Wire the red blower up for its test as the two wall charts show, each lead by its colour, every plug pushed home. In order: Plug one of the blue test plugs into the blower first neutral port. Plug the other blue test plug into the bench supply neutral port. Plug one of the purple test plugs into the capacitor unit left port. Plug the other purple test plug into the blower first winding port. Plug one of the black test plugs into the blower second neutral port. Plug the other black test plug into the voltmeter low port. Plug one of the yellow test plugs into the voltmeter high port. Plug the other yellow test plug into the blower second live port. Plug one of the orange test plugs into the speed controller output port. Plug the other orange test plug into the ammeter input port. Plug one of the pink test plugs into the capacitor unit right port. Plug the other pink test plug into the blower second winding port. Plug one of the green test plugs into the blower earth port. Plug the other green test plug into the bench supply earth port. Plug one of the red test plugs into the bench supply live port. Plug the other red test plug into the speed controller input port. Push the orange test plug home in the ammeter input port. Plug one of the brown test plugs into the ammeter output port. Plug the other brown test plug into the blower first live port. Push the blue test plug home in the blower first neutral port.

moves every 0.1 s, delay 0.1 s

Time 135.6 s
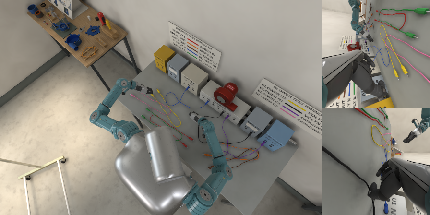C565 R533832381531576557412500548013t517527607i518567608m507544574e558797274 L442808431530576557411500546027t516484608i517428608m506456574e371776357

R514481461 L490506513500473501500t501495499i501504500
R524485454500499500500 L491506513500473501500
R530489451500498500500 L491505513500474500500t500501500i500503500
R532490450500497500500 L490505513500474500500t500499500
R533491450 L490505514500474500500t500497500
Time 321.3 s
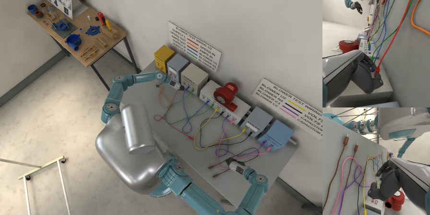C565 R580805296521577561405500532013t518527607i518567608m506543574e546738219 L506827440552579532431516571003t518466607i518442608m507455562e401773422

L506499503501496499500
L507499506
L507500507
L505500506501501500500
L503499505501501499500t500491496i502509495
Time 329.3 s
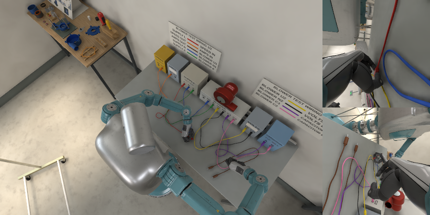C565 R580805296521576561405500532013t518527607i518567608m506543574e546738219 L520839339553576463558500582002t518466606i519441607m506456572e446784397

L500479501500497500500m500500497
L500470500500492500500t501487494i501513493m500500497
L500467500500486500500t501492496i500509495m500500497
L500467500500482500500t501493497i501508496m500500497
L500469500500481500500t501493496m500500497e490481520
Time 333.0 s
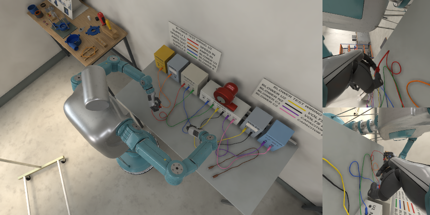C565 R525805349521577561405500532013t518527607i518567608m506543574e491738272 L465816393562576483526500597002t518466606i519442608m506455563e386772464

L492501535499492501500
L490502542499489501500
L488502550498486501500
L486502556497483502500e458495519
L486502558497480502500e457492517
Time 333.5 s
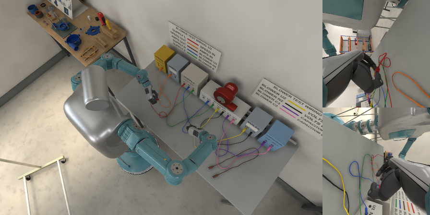C565 R525805349521576561405500532013t518527607i518567608m506543574e491738273 L460817412563577492510502599002t518466606i519442608m506455563e371772471

L487502558497478501500t501492496i501508495e458493513
L486503558497477501500t501493496e459494509
L486503558496477501500e461494506
L486503558496478500500t501493497e465495503
L486504558497478500500i501507496e468494502
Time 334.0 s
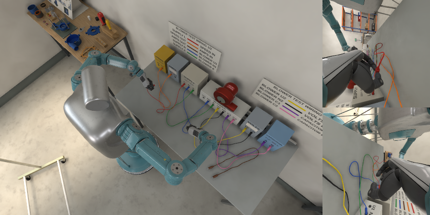C565 R525805349521576561405500532013t518527607i518567608m506543574e491738272 L451818447561578513467510594002t518466606i519442608m506455563e345768477

L487505558497479500500e473495501
L491505558497480500500e481497500
L501510553497483500500e495503498
L512515546498486499500e510509497
L520516536499490499500t500492496i501508495e520512497
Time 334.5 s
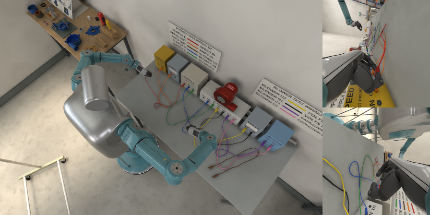C565 R525805349521576561405500532013t518527607i518567608m506543574e491738272 L445821474554580527439514578002t519466606i519442608m506455563e338767476

L523514527500494500500t500490495i501510494e525512497
L520509519t500488494i502511493e523509497
L515504514t501486493i503513492e518506497
L508502507t501487493i503512492e510503498
Lt500491496i502508495m500499499
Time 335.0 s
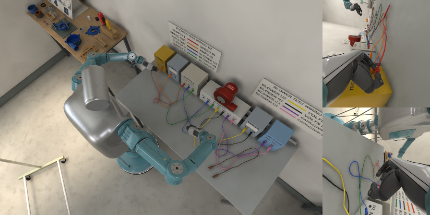C565 R525805349521577561405500532013t518527607i518567608m506543574e491738272 L455827488552580532432515572002t519466606i518442608m506455563e349773475

L501500500500499500500t500493496i502507496
hold
Li501507496
hold
hold
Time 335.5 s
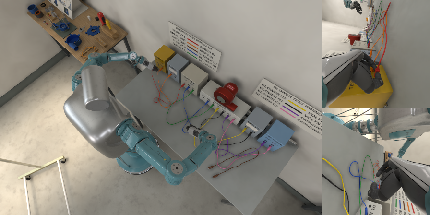C565 R525805349521577561405500532013t518527607i518567608m506543574e491738272 L455827489551580532431515571003t519466606i519442608m506454562e350773475

L500499501502500497500
L501499502504499494500
L503499504
L505500505
L506500506501500500500
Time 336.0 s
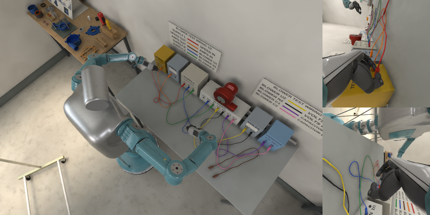C565 R525805349521576561405500532013t518527607i518567608m506543574e491738273 L456826490555576536432516571003t519466606i519442608m506454562e348774474

L505500505501501499500
L503499504
Lt500491496i502509495m500501501
Lt500489495i502510494
Lt500487494i502512493
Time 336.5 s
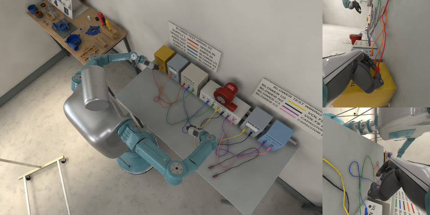C565 R525805349521576561405500532013t518527607i518567608m506543574e491738272 L458826491556575535433516572003t519466606i519442607m506454562e350775474

Lt500486493i501513492
Lt501484491i501515490
Lt501483491
hold
Lt501483490
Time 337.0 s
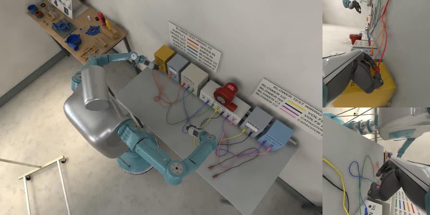C565 R525805349521576561405500532013t518527607i518567608m506543574e491738272 L458826492556575536433516572002t518466606i519442607m506455563e350775474

hold
L501499503500500500500
L504499506500501500500
L506498510501503500500
L507499511
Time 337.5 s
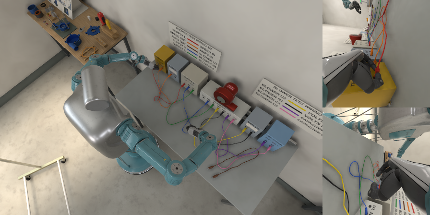C565 R525805349521576561405500532013t518527607i518567608m506543574e491738272 L458826492556575535433516573002t519466607i519442607m506455563e351776473

L508498512
L507499511500500499500
L505499509
hold
hold
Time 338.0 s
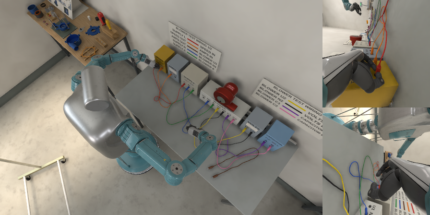C565 R525805349521576561405500532013t518527607i518567608m506543574e491738272 L460826494557575533436516575002t521466606i519442607m506455563e355777473

hold
L502500505t499484491i503514492
L501500502t499492496i502507497
L498500499500500500500t500501500i500501500
L493501494499498501500i500499500
L488502488498495502500t500502500i499498499
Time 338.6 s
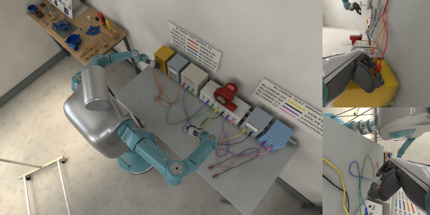C565 R525805349521577561405500532013t518527607i518567608m506543574e491738273 L460826494557575533435516574003t521466606i519442608m506455563e353776473

L485503486498494503500t500503501i499497499e482489507
L487502487498495502500t500504500i499497499e486488506
L493501492t501502500i500497500
Lt499501500m500501503
Lt498500500i500498501m500501507
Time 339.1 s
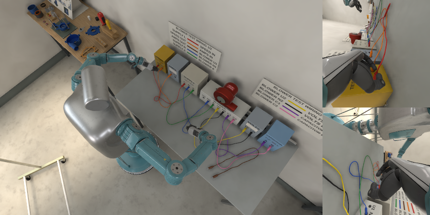C565 R525805349521576561405500532013t518527607i518567608m506543574e491738273 L454827488552577536429516569009t521470607i518438606m506455563e347772475

L500500500t497500500m500502507
Lm500500507
Lm500500505
hold
hold
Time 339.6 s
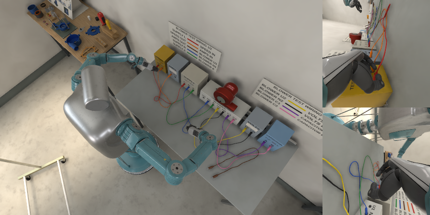C565 R525805349521577561405500532013t518527607i518567608m506543574e491738273 L454827488552577535429516569008t518470607i518436607m506457573e347772475

Lt499495500i500504501m500500501
hold
Li500505500
Lt500498500i500504500
hold
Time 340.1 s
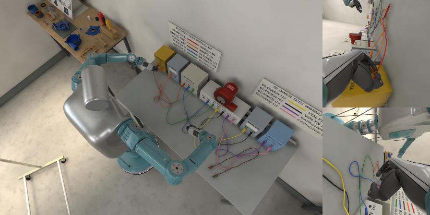C565 R525805349521577561405500532013t518527607i518567608m506543574e491738273 L454827488552577535429516569002t517465607i518441608m506457574e347772475

Lt500499500
Lt500501499i500501499
Lt501499498i501504498m500500499
Lt501500500i500501500m500499500
Lt500499500i500502500
L501501501500499501500t500496499i500504498m500500498
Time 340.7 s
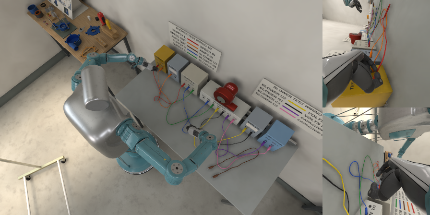C565 R525805349521577561405500532013t518527607i518567608m506543574e491738273 L454827488552577535429516569000t518464606i519444608m506456574e347772475

L502501503t500498500i500499500m500500501
L503500505500499501500t500499501
L504499507
L503498507
L504497509
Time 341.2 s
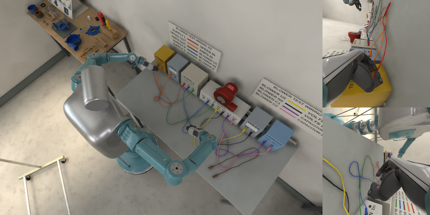C565 R525805349521576561405500532013t518527607i518567608m506543574e491738273 L455827489551579535429515568000t518463606i519443607m506456574e348772475

L506497510t499500501
L507498511t499500500
L507498511t499498499i500502500m500500499
L506499509t499496498i500504499m500500497
Lt499495497i500505498
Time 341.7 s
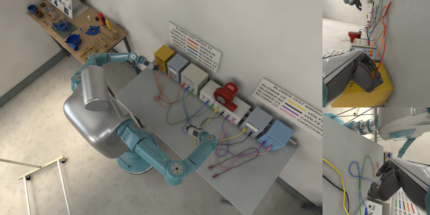C565 R525805349521576561405500532013t518527607i518567608m506543574e491738272 L456827490551579535429515569000t519463606i519443606m506456574e350773475

L504498509t499494497i501506498m500500497
Lm500500497
R500501503 L503498508
R496502512500501500500 L501499504500499500500t499497499i500502500m500500499
R492503523 L499501500500500501500t498505500i499496501m500500503
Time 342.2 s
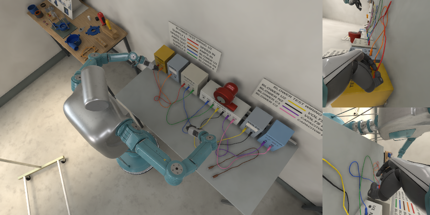C565 R525805349521576561405500532013t518527607i518567608m506543574e491738273 L456827490551579535429515568000t520462606i519443606m506456569e350773475

R487504536500502500500 L498501499t497509501i498491502m500500505
R483505546500504500500 Lt498509500i498490501
R480506554500506500500 L500500499t499507501i498492501
R479507559500506500500 L500499499i499497500
R478507561500507501500 L496493497
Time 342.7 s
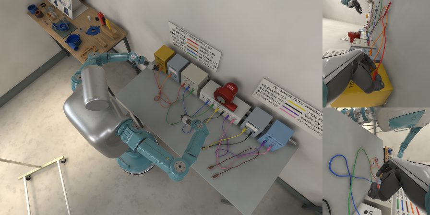C565 R515808375526577559408501539013t518527607i518567608m506543574e496750279 L456827490550579535429515569013t517472606i517433608m506456574e349772475

R478507561499508501500 L490487495i500501500
R477507561499508500500 L481481494
R477507561500508500500 L472479494500501500500
R478508561500509501500 L460480499501503500500e461482503
R478508560499509501500 L450484505502506501500
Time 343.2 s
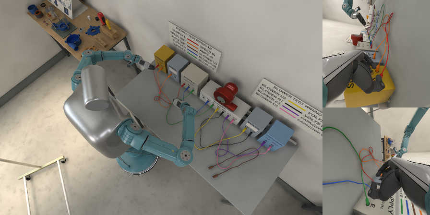C565 R504812403532578554414500551013t518527607i518567608m506543574e501765295 L446819487551579535429514569013t517473607i517433608m506456574e340767477

R478508560499508500500e506522556 L444487509502508502500
R478508561500508500500 L442490510502509502500
R478508561500508500500 L441491510503511501500
R478509560499508500500 L441490510504512501500
R479508557499507500500 L441490510504512501500
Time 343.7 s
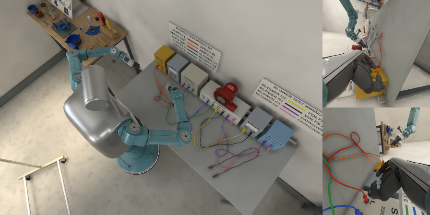C565 R491815435539578549422500563013t518527607i518567608m506543574e502777324 L417812490554578532440509580013t517473607i517433608m506456574e317759473

R480507554499506500500 L442490511503512501500
R483504547499504500500 L442490511503511501500
R486500538500503500500 L443490511503510500500
R490497528500502500500 L447491510503509500500
R494497519 L453492509503508500500
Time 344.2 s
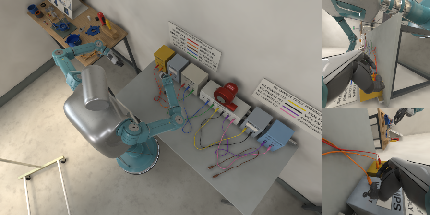C565 R481816460542579545427499569013t518527607i518567608m506543574e492782351 L387807494558577526457502590013t517473607i517433608m506456574e300747464

R497498510 L461494507502505500500
L469495506501503500500
L483497503
L494499501500501501500
R501501500
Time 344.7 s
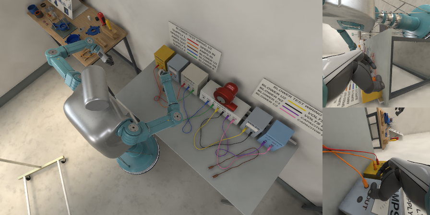C565 R480816463542579545428500569013t518527607i518567608m506543574e490781357 L371804496560577524463500593013t517473607i517433608m506456574e294739459

hold
hold
R500508500t500501500i500499500
R500517500t500505498i500496498m500500498
R500522500t500501499i500499499m499500500
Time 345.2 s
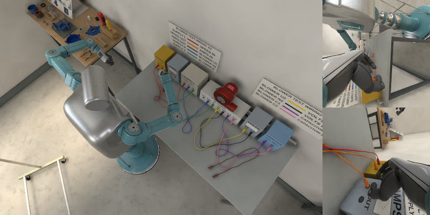C565 R480818463542579545428500569012t518528607i518566608m506543574e490781357 L371804497559577524463500593013t517473607i517433608m506456574e294739459

R500522500t500504498i500496498m500500498
R500518499t500500501i500500501m500500501
R500513500t500501500i500498500m501500500
R500507500t500499501i500501501m500500501
hold
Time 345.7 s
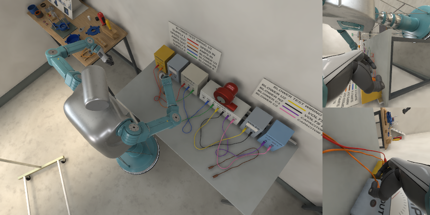C565 R480827463542579545428500569007t517531606i518563607m507543574e487785356 L371804496559577524463500593013t517473607i517433608m506456574e294739459

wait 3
Rt500504500i500496500
hold
Rt500504500i500495500
Ri500495500
Rt500502500
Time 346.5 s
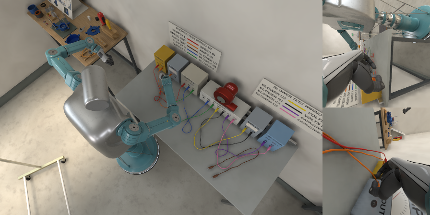C565 R480827463542579545428500569003t518534606i518561608m506543574e487785356 L371804497559577524463500593013t517473607i517433608m506456574e294739459

hold
Rt500502500i500499500
Rt500499499i500498499
Rt501503498i501495498m500500498
Rt500499500i500499500m500500501
R501500501t500502499i500498499m500500499
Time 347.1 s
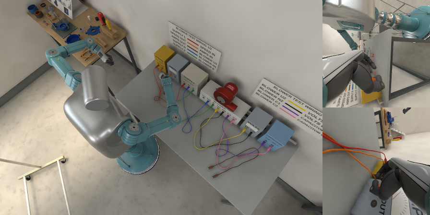C565 R480827463542579545428500569000t518536605i519556607m506543573e487785356 L371804497559577524463500593013t517473607i517433608m506456574e294739459

R502500503499500500500t500500501i500502501m500500502
R503500504
R505499504
R508498503t500500501i499503502
R510498503i499504503
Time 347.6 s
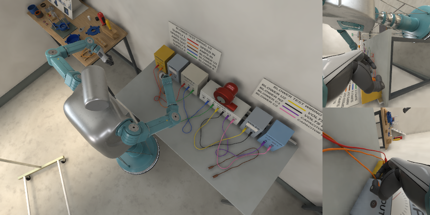C565 R481827464542579544427500569000t518537606i519554606m506543575e487784358 L371804496559577524463500593013t517473607i517433608m506456574e294739459

R511499504i498504504
R512498505i498505504
R512498506i498505505
Ri498506506
hold
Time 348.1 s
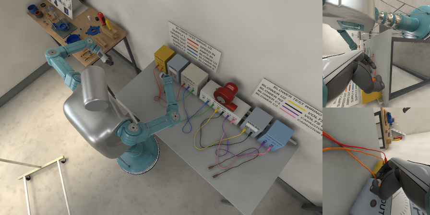C565 R481827464542580544427500568000t518537606i519554604m506543575e487784358 L370804496559577524463500593013t517473607i517433608m506456574e294739459

Rt500502499i499504504m500500499
Rt500504498i499501502m500500497
R512498505m500500498
R506499502t500501499i499503503
R500499499500500500500t500494502i499508504m500500501
R499500499499500500500t499490501i498511504m500500502
Ri498512503
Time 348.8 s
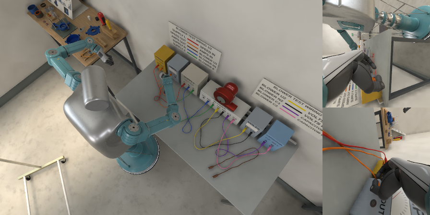C565 R481827464542579544427500569000t518537606i519556605m506543573e487784357 L371804496559577524463500593013t517473607i517433608m506456574e294739459

R499500500i499506501
R499498499
R496493496 L500500500
R493486491
R490480481500497500500
